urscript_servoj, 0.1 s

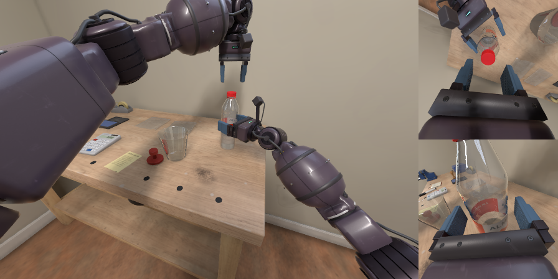R joints 83 23 -30 83 -112 26 -21, 832 124 115, 48 87 -1, 87 -48 0, 94. L joints 136 47 -75 53 -78 107 -124, 837 129 275, -2 -2 -100, -29 96 -1, 56. Torso joints 103. Camera 316 30 338, 82 29 -50, 33 -94 0
servoj([1.4523, 0.4033, -0.5288, 1.4473, -1.9501, 0.4610, -0.3703]) # right
rq_move(0) # right
servoj([2.3713, 0.8192, -1.3128, 0.9302, -1.3632, 1.8721, -2.1725]) # left
rq_move(103) # left
set_torso([0.103])

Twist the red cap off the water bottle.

servoj([1.4654, 0.3895, -0.5358, 1.4168, -1.9337, 0.4511, -0.3921]) # right
rq_move(14) # right
servoj([2.3566, 0.8226, -1.3005, 0.9431, -1.3692, 1.8652, -2.3226]) # left
